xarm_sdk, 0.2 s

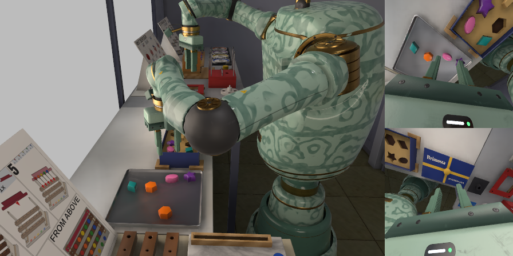R 380 -281 1072, 0 0 -100, 50 -87 0, 36. L 427 153 958, 1 -1 -100, -91 -40 0, 39. Base. Camera 332 873 1367, 4 -90 -43, -100 -3 -1
right.set_servo_cartesian([379.8, -281.2, 1072.1, -180.0, -0.4, 29.7])
right.set_gripper_position(276)
left.set_servo_cartesian([427.0, 152.8, 958.1, -179.8, -0.7, -66.2])
left.set_gripper_position(304)
base.move(0.0, 0.0, 0.0)

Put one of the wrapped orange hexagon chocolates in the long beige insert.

right.set_servo_cartesian([379.9, -281.3, 1071.9, -180.0, -0.3, 29.7])
left.set_servo_cartesian([425.3, 201.4, 957.7, -179.9, -0.4, -66.2])
base.move(-0.1, 0.0, 0.0)
